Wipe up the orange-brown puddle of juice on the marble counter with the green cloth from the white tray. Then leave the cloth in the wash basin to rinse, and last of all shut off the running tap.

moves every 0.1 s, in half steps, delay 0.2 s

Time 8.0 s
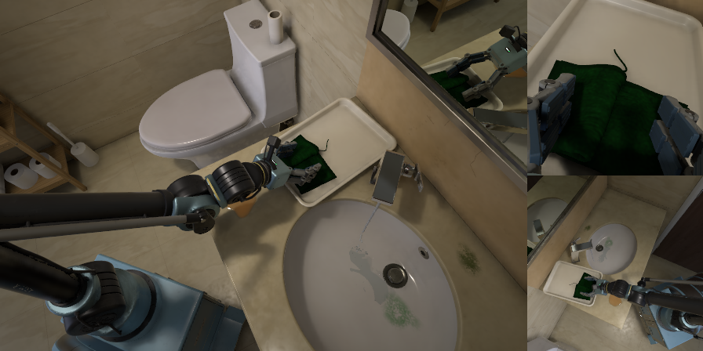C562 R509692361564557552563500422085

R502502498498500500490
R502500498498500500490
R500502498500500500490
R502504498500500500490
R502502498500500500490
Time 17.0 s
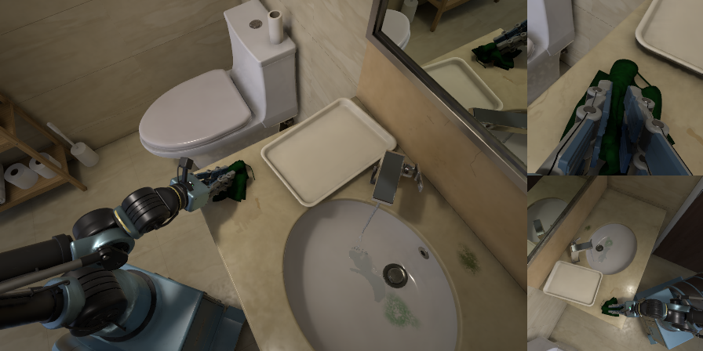C562 R456691350552561560576500435015

R536496436500508500500
R535498430500510500500
R533498428500510500500
R533498428498510500500
R532498426498510500500
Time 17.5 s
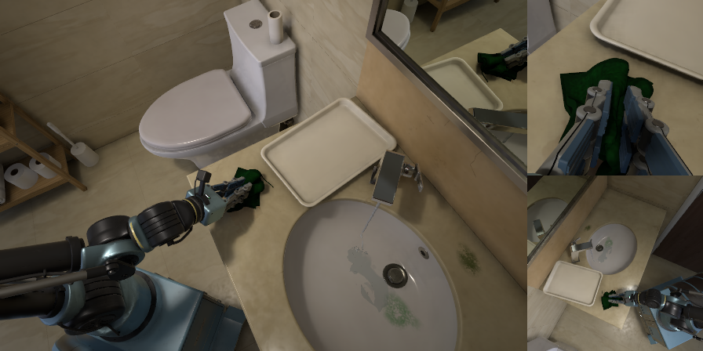C562 R467691340555560558572501431015

R532498426498512500500
R534496426498514500500
R537488428498516500500
R543466430498522500500
R550442435496530503500
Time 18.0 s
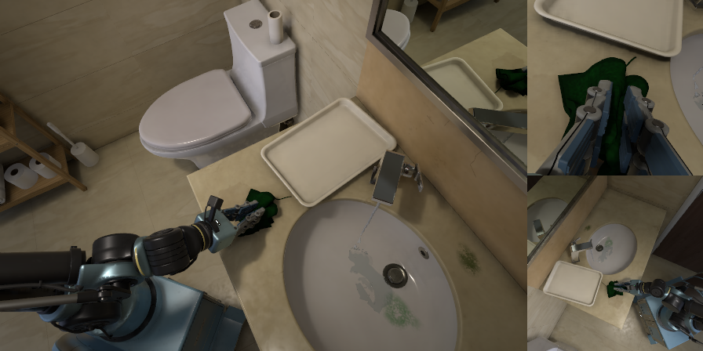C562 R476691320561561552565500424015

R554426441497536505500
R550422445496536503500
R542432455498532500500
R532448465498524500500
R518470478500514500500
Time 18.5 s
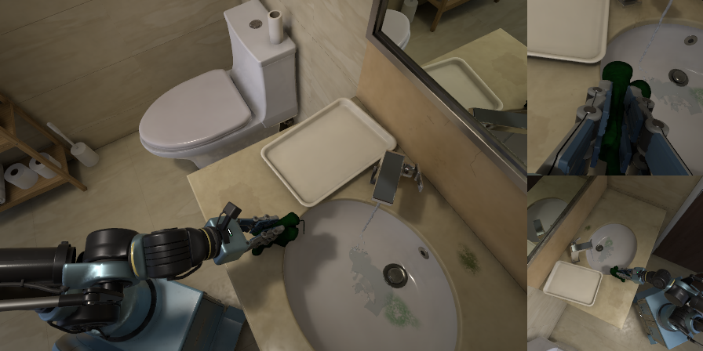C562 R488677306568564535546500411015

hold
hold
hold
R499500496500502500500
hold
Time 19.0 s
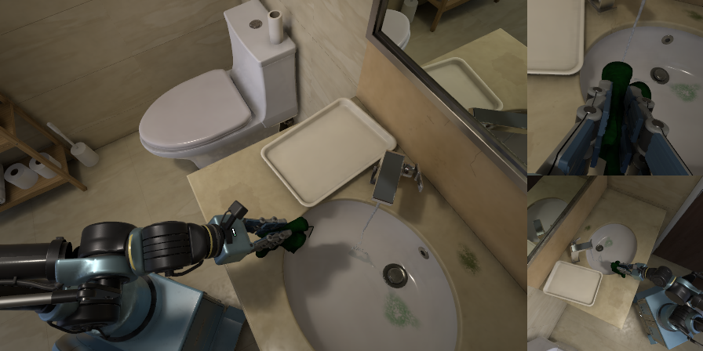C562 R492670302572564528536500407015

hold
R499498494500502500500
hold
hold
hold
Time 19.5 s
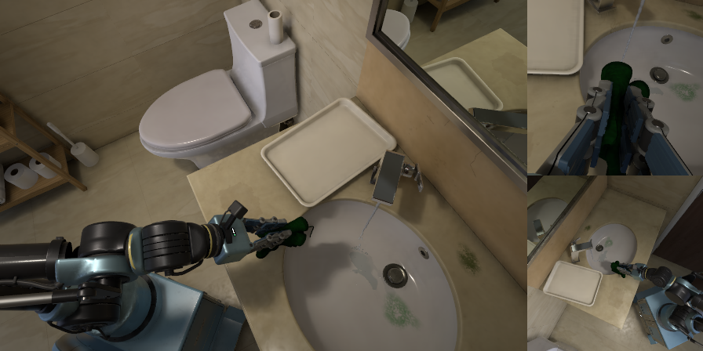C562 R492670302572564527536500407015

hold
hold
hold
hold
hold
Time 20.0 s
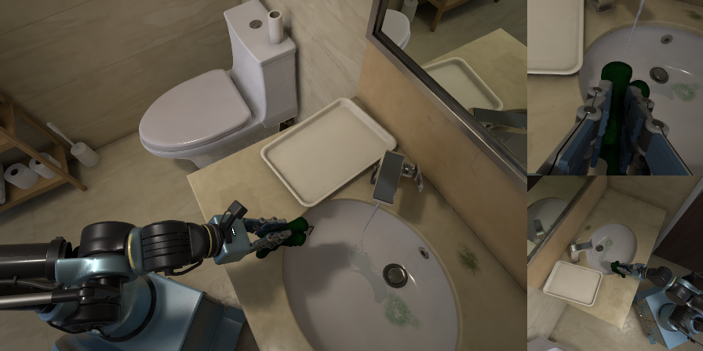C562 R492670302572564527535500406015

hold
R526506489500504502500
R555516479498506502500
R580524472499508504500
R590526468499508504500
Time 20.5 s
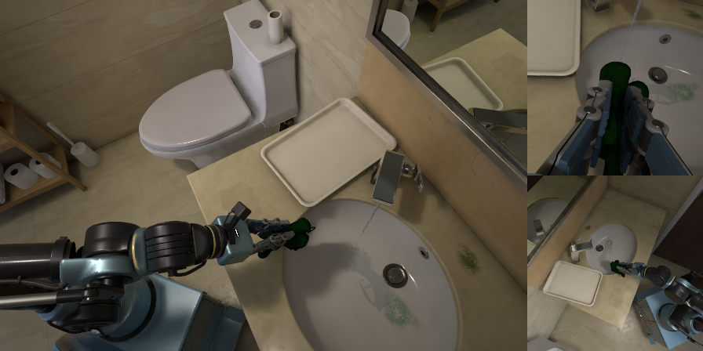C562 R496671301572564527534500406015

R597528467497508505500
R597530465497508507500
R593536465499508506500
R590544468499508504500
R584556471497508505500
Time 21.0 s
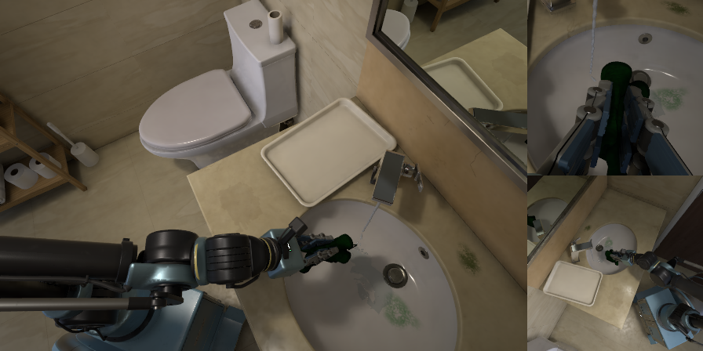C562 R517678294571567522530500405015

R577566475497506507500
R565576477497506507500
R555584479497504507500
R549590482499502506500
R544590483499502506500
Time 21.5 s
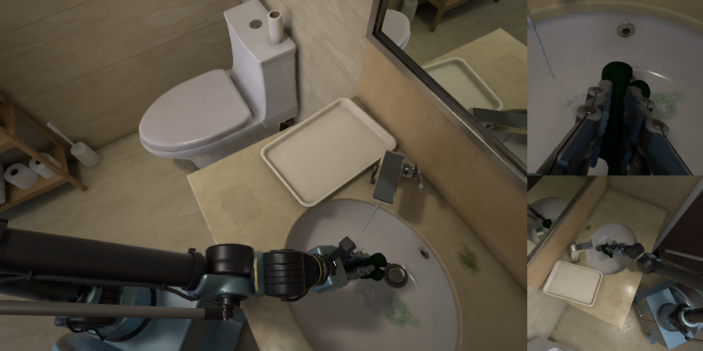C562 R540697287568571518525500403015

R534586485
R526578489499502504500
R519564492
R511548494
R503526495
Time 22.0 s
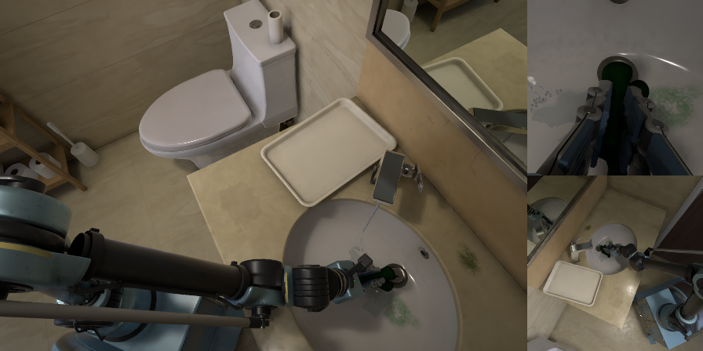C562 R550718284566573517525500403015

hold
hold
hold
hold
hold
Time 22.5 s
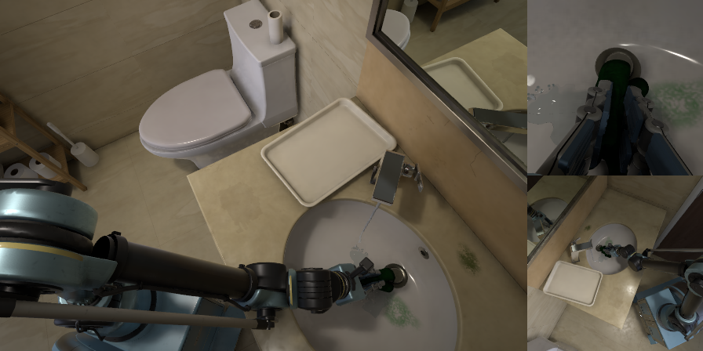C562 R551725284565574517525500403015

R500498500
hold
hold
hold
hold
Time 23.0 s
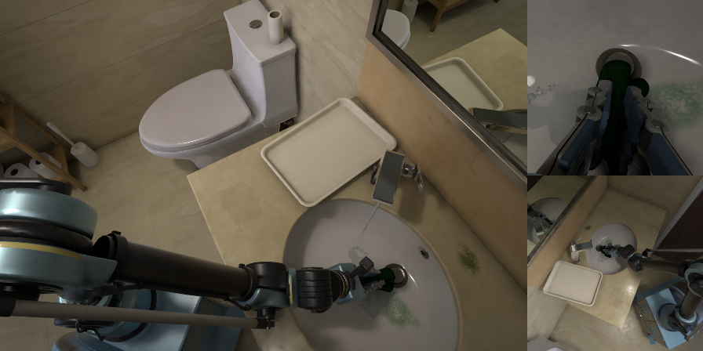C562 R551725284565574517525500403015

hold
hold
hold
hold
hold
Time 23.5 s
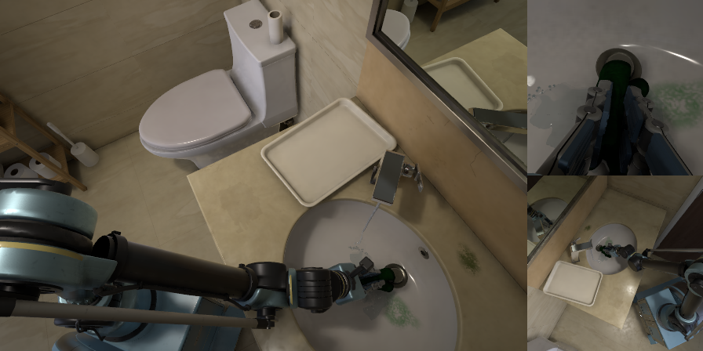C562 R551725284565574517525500403015

hold
hold
hold
hold
hold
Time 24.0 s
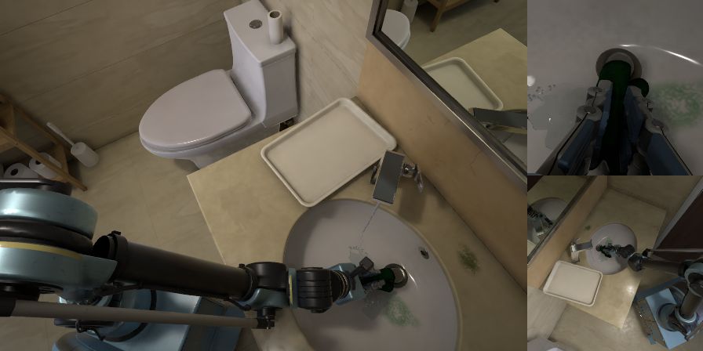C562 R551725284565574517525500403015

R500498498500502500540
R500498498500502500540
R500500498500502500540
R500500498500500500532
hold
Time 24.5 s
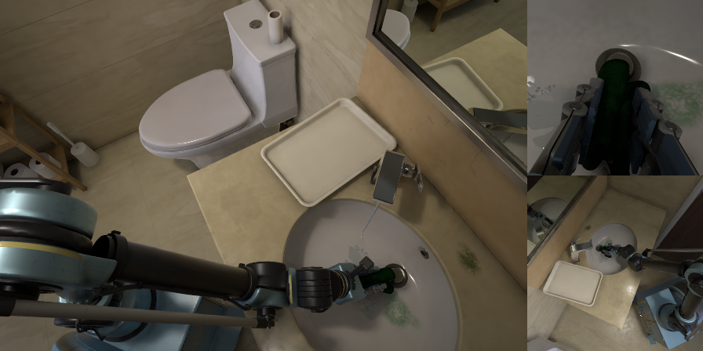C562 R551725284565574516524500403043

hold
R498492498
R495468497500498500500
R491440498502492500500
R491416496504488497500
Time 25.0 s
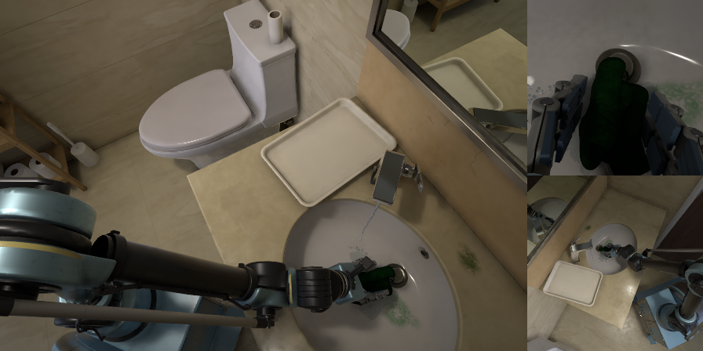C562 R551724284565574516525500403064

R495402497503484495500
R502396500503480495500
R511396502505476495500
R521400502507472493500
R531406504509468492500
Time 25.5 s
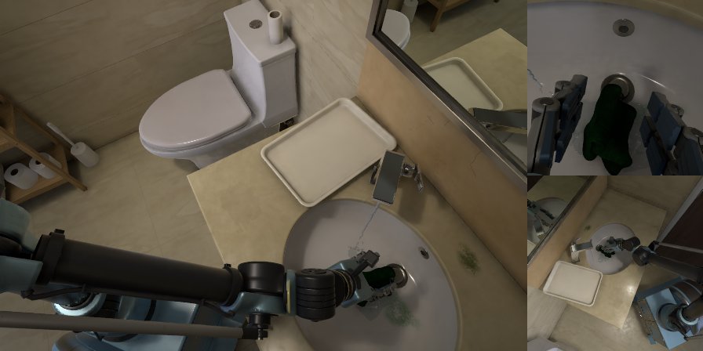C562 R550700284564572527538501407064

R538414507508466490500
R543420510508464490500
R545426510508464490500
R545428510509466492500
R542434518509466492500
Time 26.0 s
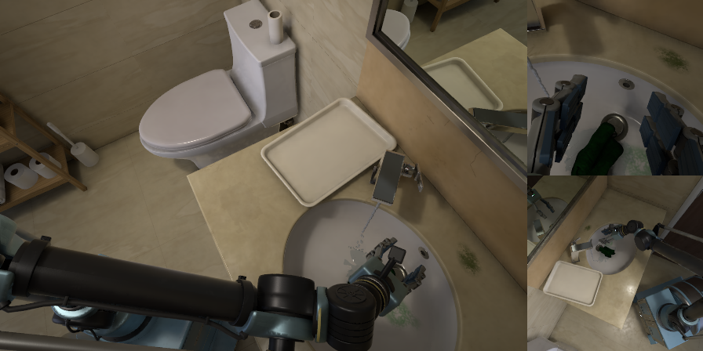C562 R559677286557566549563503423064

R538442527507466493500
R536450538507466493500
R534458546509466492500
R531470555509466492500
R524480559509468492500
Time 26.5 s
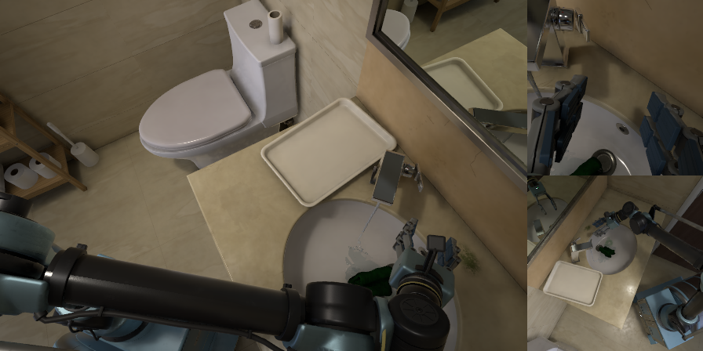C562 R569662294542560568584502445064

R517488554507474493500
R512492540505482495500
R506496521
R501498506
hold
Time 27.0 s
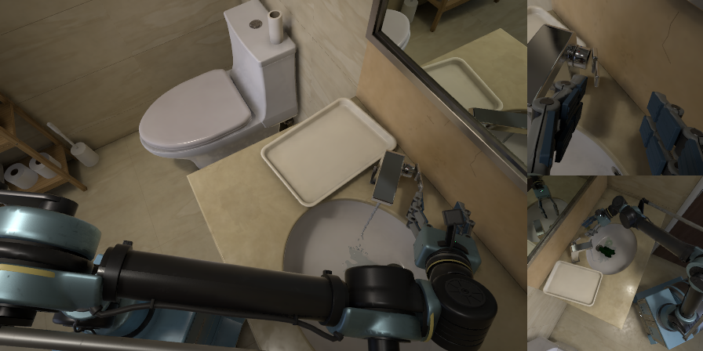C562 R574658307529555579594500466064

hold
hold
hold
hold
hold
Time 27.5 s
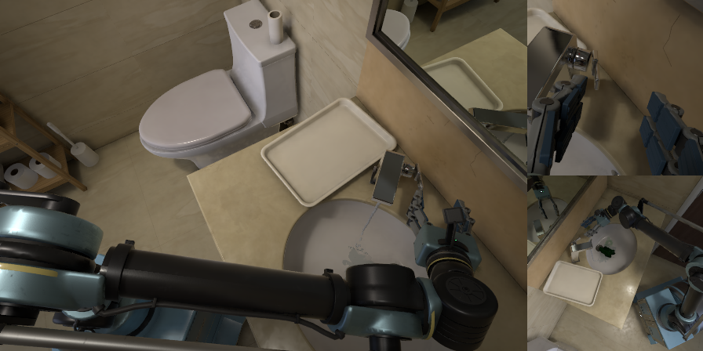C562 R574658307529554579594500466064

hold
hold
hold
hold
hold
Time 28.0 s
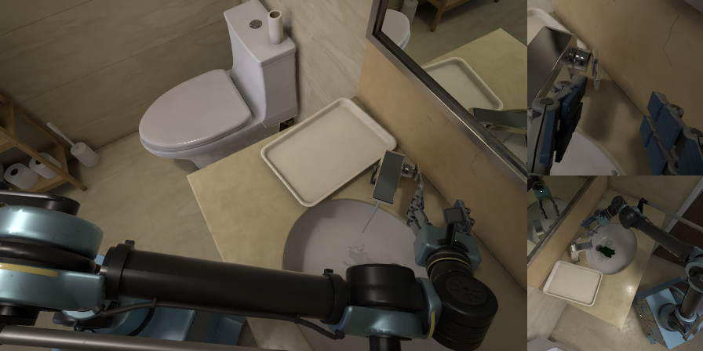C562 R574658307529554579594500466064

hold
hold
hold
hold
R511512512500500500460
